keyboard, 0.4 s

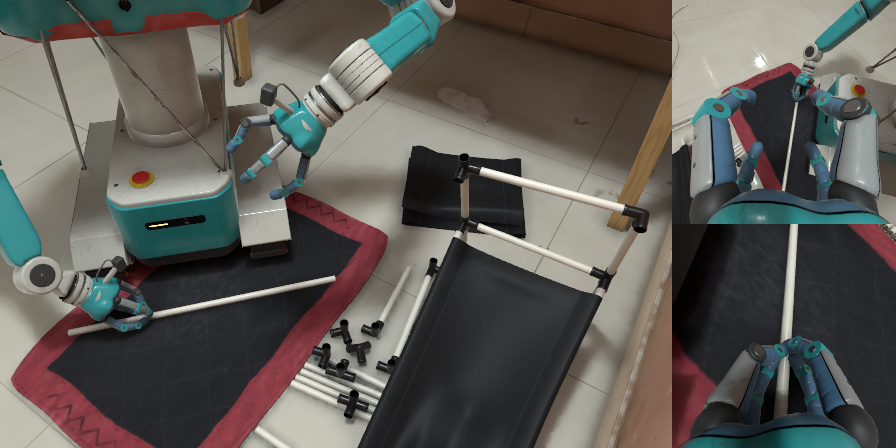R -392 923 627, 70 71 11, -23 37 -90, 2, tips 0 -1 121, 7 0 123, 0 15 122, -13 0 122. L -127 548 630, -74 61 -27, -67 -62 41, 79, tips 0 46 123, 46 0 123, 0 -46 123, -46 0 123. Camera 947, -1 73 69, 100 1 0

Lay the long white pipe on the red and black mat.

R> r1 z9 thumb 0 -18 8 index 25 0 13 middle -2 25 12 ring -22 -2 10
